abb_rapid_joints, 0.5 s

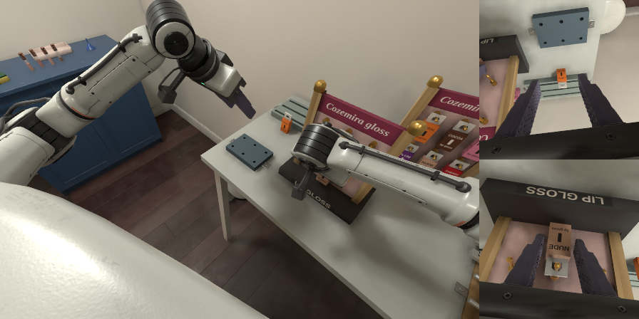R joints 76 5 -93 83 41 -89 100, 567 -6 88, 55 -18 -82, 31 95 0, 46. L joints 51 52 -34 116 59 -89 29, 545 249 234, 55 -17 -82, 27 96 -1, 58. Torso joints 391. Base. Head 28 49. Camera 139 37 557, 58 31 -75, 47 -88 0
T_ROB_R: MoveAbsJ [75.7,5.0,-93.5,82.9,41.4,-89.0,99.5], vmax, fine, tool0;
T_ROB_R: g_MoveTo 46.4;
T_ROB_L: MoveAbsJ [50.7,51.8,-34.1,116.0,59.1,-89.1,28.7], vmax, fine, tool0;
T_ROB_L: g_MoveTo 57.8;
Set_torso [390.6];
Set_base [0.0,0.0,0.0];
Set_head [28.0,49.0];

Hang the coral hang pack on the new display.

T_ROB_R: MoveAbsJ [78.4,7.4,-91.4,94.6,45.3,-96.5,103.2], vmax, fine, tool0;
T_ROB_L: MoveAbsJ [50.4,36.3,-40.6,90.2,46.4,-70.6,15.7], vmax, fine, tool0;
Set_torso [392.2];
